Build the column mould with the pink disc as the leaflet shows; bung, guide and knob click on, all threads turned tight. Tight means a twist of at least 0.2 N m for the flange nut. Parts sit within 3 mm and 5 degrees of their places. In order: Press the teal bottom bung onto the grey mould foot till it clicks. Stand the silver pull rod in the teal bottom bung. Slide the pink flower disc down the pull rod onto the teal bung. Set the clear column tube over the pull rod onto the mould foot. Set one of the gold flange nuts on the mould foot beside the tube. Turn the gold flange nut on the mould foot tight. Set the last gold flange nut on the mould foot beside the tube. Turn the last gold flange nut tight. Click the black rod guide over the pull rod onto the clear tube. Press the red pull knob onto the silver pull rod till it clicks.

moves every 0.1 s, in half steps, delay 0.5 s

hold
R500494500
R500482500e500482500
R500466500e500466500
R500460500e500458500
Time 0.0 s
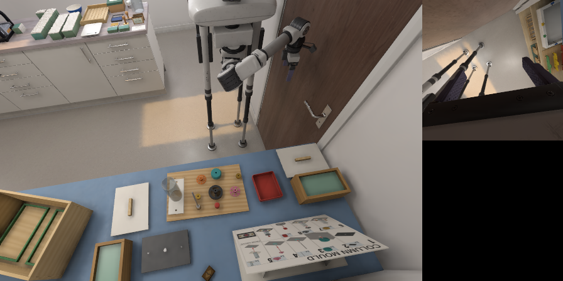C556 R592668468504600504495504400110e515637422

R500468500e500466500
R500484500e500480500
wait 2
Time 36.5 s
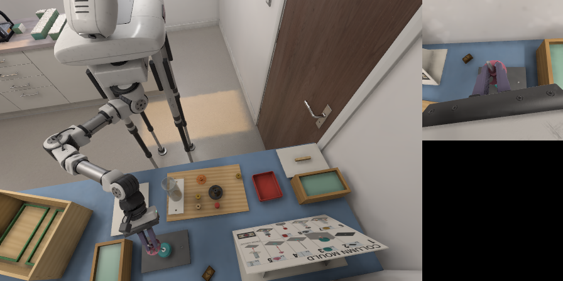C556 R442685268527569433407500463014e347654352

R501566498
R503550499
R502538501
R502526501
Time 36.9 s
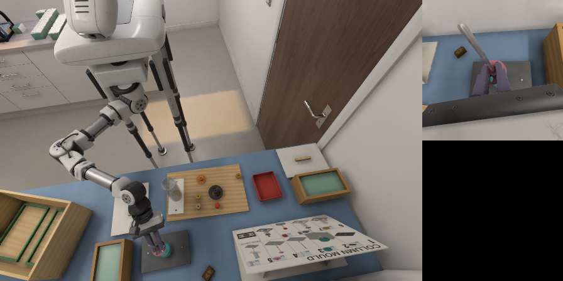C556 R442701268527569433407500463014e347663351

R502516501
hold
hold
R504502500500498500518
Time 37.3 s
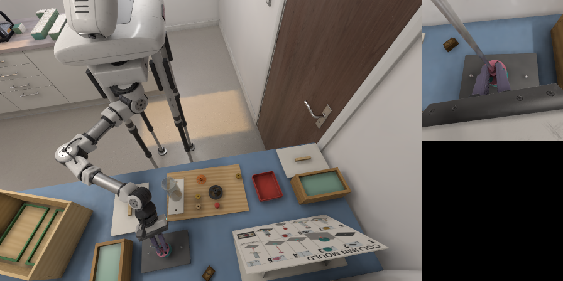C556 R442715267527569432407500463014e347670351

hold
hold
hold
R503502499
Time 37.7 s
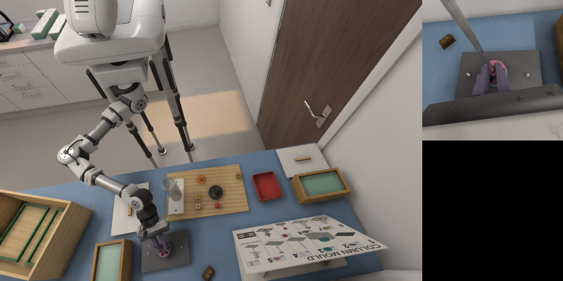C556 R442718267527568432407500463014e347672351

hold
hold
hold
hold
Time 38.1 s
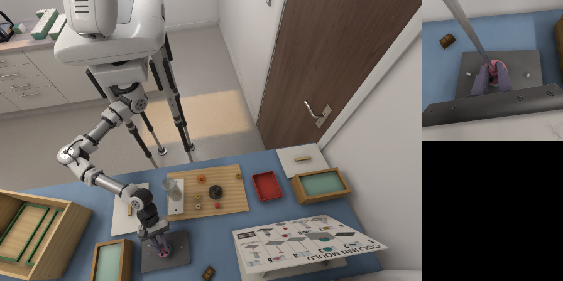C556 R442718268527568432407500462026e347672351

R495492509
R493480519
R491460534503498499500
R492444549506492501500
R498432562511484504500
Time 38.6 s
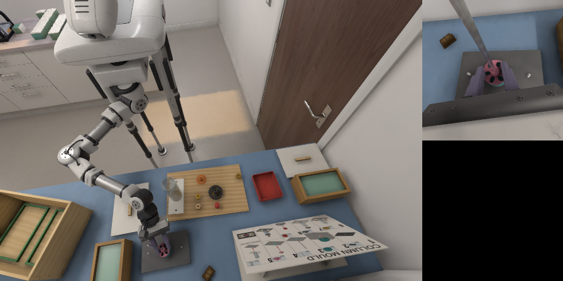C556 R442718267527568432407500462032e347672351

R505422570515478509540
R512418574519472511540
R512418577521470512540
R514420578521468512540
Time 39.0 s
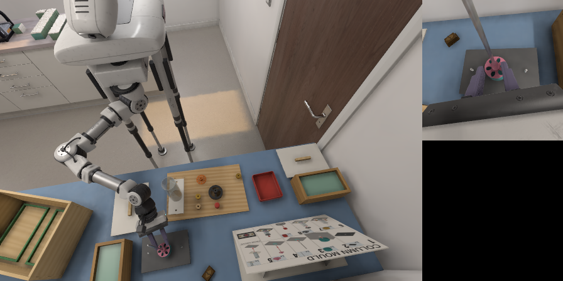C556 R441713272528569434408501461032e345670353

R515424581520468514540
R515438581519468516528
R512454582516468516500
R510476581516468516500
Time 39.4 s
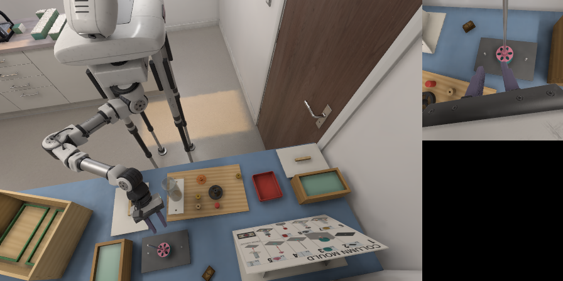C556 R442697287534577446415500447032e340657357

R511492579516468516500
R512502577515470518500
R511506572512472519500
R508508556510478515500
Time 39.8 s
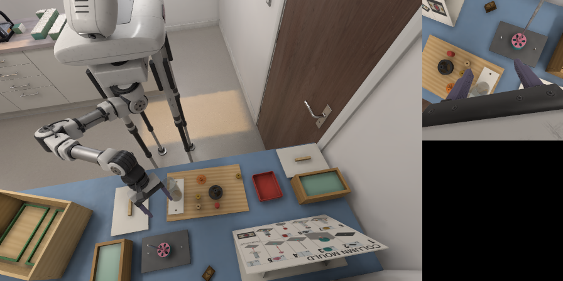C556 R445683303535587464429499429080e341646359

R504506537508484510500
R500502519
hold
R500500500500500500500
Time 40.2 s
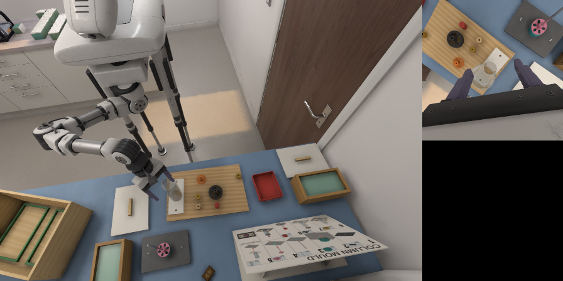C556 R447681320530593480446499416080e343642358

hold
hold
hold
R502508501
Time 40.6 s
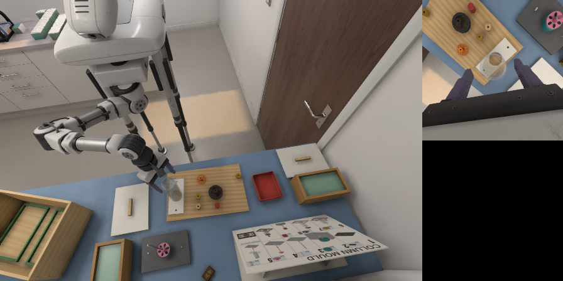C556 R448682326526596487454500411080e346641357

R502518501
R502530501
R500540500
R500540500
R500534500
R501522498
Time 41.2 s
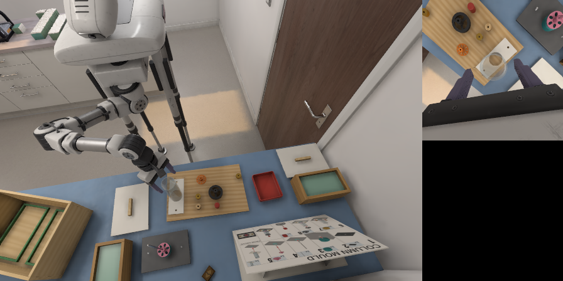C556 R448683326526596487454500411080e346641357

R500514500
R500506500
hold
R500500500
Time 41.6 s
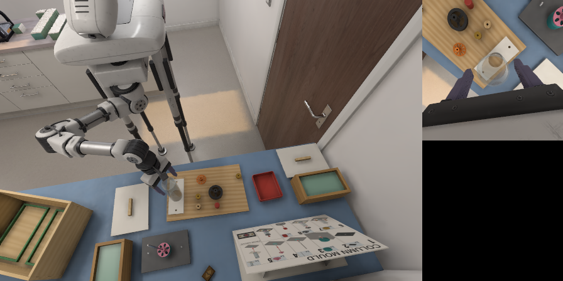C556 R448691326526596487454500411080e345644356

hold
R500500500500500500460
R500500500500500500460
R500500500500500500460
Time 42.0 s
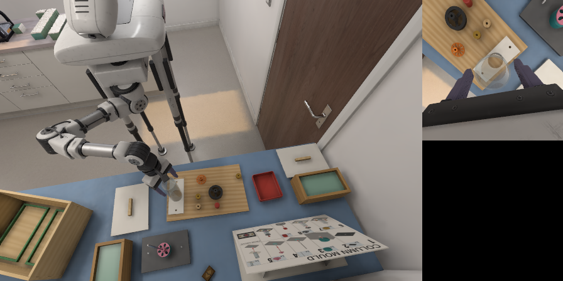C556 R448694326526596487454500411080e345645356

hold
R500500500500500500460
R500500500500500500460
R500500500500500500490
R500500500500500500490
R500500500500500500490
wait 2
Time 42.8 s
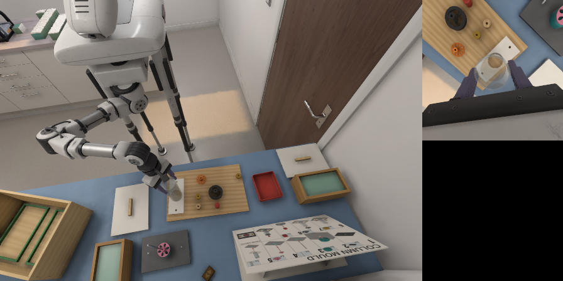C556 R448694326526596487454500411059e345645356

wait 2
R501490498
R500476493500504500500
R498452480500514500500
R495430469500522500500
R496412456500530500500
R494404448500536500500e527450502
R496402444497540501500e533470492
R494404443497540501500e538478487
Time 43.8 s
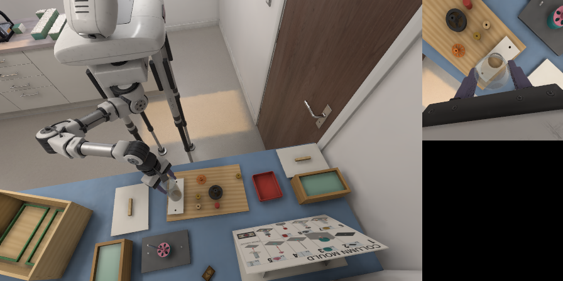C556 R448691325526596486453500412059e345644356

R494404443498540499500e542484483
R493402445500540500500e545472487
R493404445498540499500
R493404445497540501500
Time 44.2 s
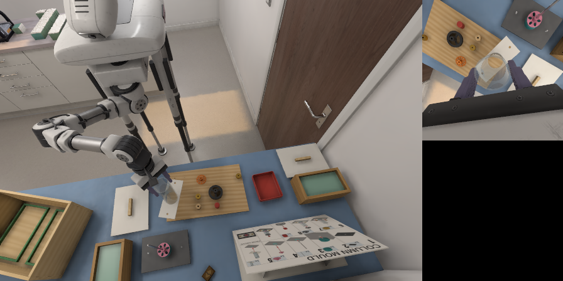C556 R447673316522596482434501425059e349635357

R493406445497540501500
R493410445498540499500e567468493
R492430447498540499500e565484488
R492454447500540500500
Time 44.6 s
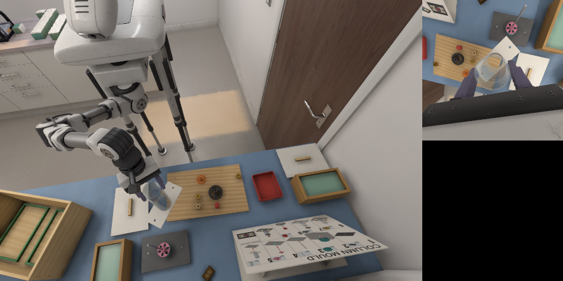C556 R446653305516596476416501446059e358631354

R492476447499540502500
R494490448497540501500
R492500447497538501500
R493500445500538500500
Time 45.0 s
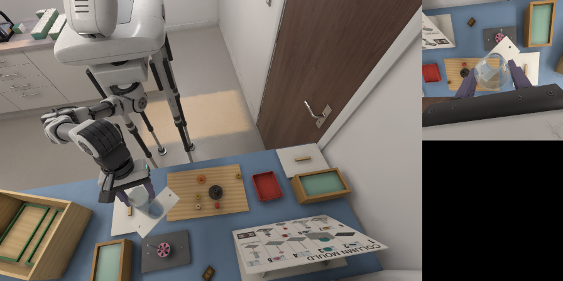C556 R444634294509596472404501472059e370621354

R494500448500540500500
R496504449497538501500
R494516455497534501500
R495534465499526502500
